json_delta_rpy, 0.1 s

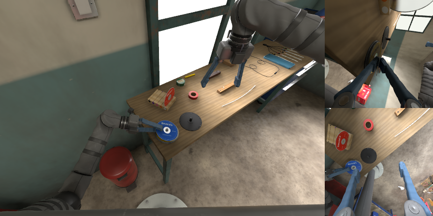R 521 -247 266, 0 0 -100, 0 -100 0, 124. L 450 5 34, 0 -94 -34, 0 -34 94, 0. Camera 97 -1 622, 64 -1 -77, -2 -100 0

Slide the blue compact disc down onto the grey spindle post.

{"left": {"position": {"x": -0.1, "y": 0.6, "z": -0.4}, "grip": 0.12}}
